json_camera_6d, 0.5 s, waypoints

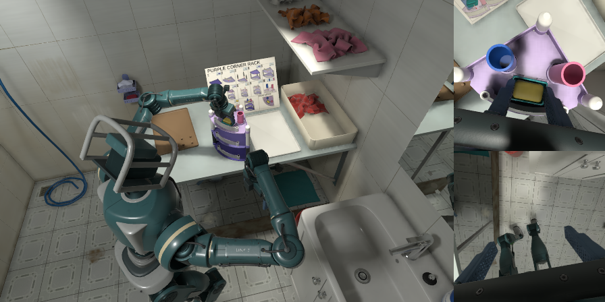R 113 170 1107, 6 67 74, 51 61 -60, 110. L 6 -157 1394, 26 42 87, 81 39 -43, 47. Base. Camera 1165, -6 -67 -74
{"right": {"position": [0.113, 0.170, 1.107], "rotation": [0.856, -0.414, 0.310, 0.514, 0.613, -0.600], "gripper": 0.110}, "left": {"position": [0.006, -0.157, 1.394], "rotation": [0.521, -0.818, 0.243, 0.814, 0.392, -0.428], "gripper": 0.047}, "base": [0.000, 0.000, 0.000]}

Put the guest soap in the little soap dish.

{"right": {"position": [0.113, 0.170, 1.107], "rotation": [0.855, -0.419, 0.305, 0.514, 0.612, -0.601], "gripper": 0.110}, "left": {"position": [0.006, -0.158, 1.393], "rotation": [0.512, -0.822, 0.248, 0.821, 0.384, -0.422], "gripper": 0.058}, "base": [0.000, 0.000, 0.000]}
